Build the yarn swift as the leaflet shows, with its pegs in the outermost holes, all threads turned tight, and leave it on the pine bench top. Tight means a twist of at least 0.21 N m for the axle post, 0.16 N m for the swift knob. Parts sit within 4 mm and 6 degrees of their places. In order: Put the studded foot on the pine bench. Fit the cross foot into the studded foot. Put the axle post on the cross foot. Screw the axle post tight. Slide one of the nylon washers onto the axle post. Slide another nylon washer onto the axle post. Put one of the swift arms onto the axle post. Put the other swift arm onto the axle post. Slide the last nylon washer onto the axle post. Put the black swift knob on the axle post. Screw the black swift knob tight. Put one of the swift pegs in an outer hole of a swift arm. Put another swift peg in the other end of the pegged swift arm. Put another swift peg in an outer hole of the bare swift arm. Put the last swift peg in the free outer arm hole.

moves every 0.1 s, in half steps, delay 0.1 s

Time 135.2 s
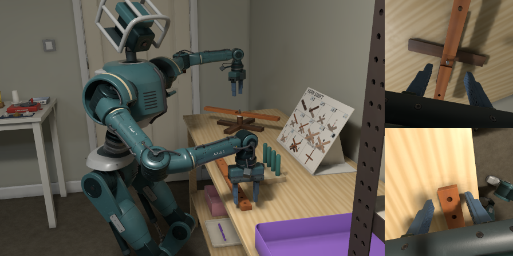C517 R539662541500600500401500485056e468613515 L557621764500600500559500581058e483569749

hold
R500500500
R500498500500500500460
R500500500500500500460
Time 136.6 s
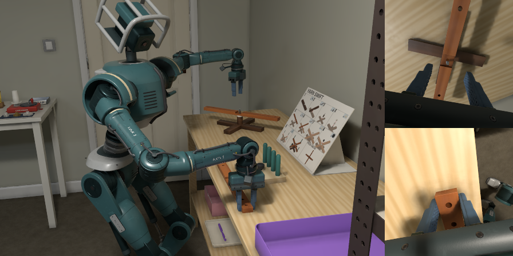C517 R539665535500600500401500485036e467613514 L557621764500600500559500581058e483569749

R506498456
hold
hold
hold
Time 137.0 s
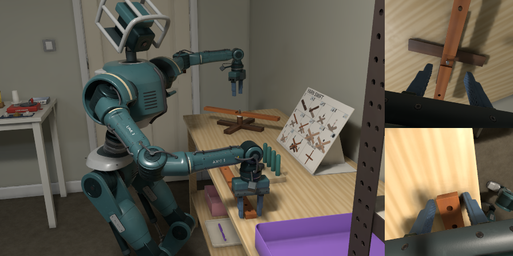C517 R541665526500600500401500486054e467611512 L557621764500600500559500581058e483569749

hold
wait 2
R500490500
R499480503500500500496
R499468514
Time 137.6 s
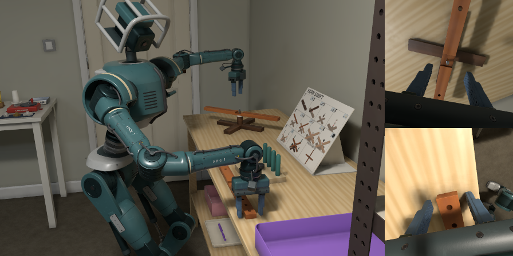C517 R541664526500600499401500486060e467611512 L557621764500600500559500581058e483569749

R497466533
R491470564
R485476592e515506515
R484480606e518508522
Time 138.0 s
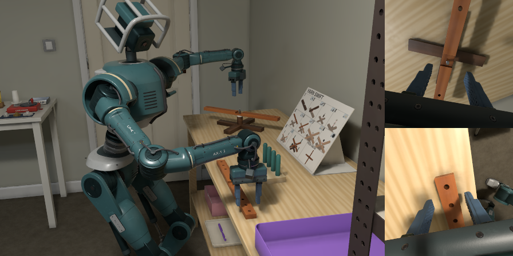C517 R539657536500600499401500486056e468611513 L557621764500600500559500581058e483569749

R486478607e524508528
R484480606503500501500
R485482608e530502532
R484488606e535494531
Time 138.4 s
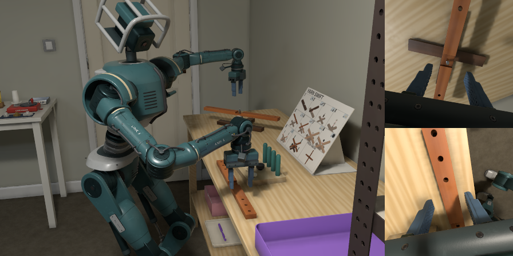C517 R536653558500600500401500486056e472613518 L557621764500600500559500581058e483569749

R485498596e532498535
R490520562
R496536527
R500530504
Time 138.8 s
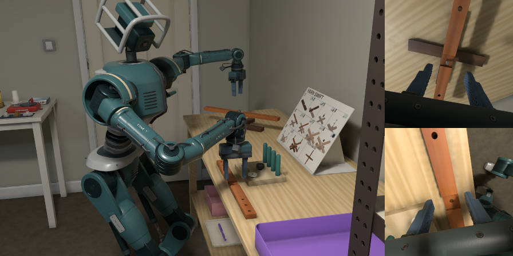C517 R534655574500600500401500486056e478613525 L557621764500600500559500581058e483570749

R500512500500498500500
hold
hold
R498516505500500500492
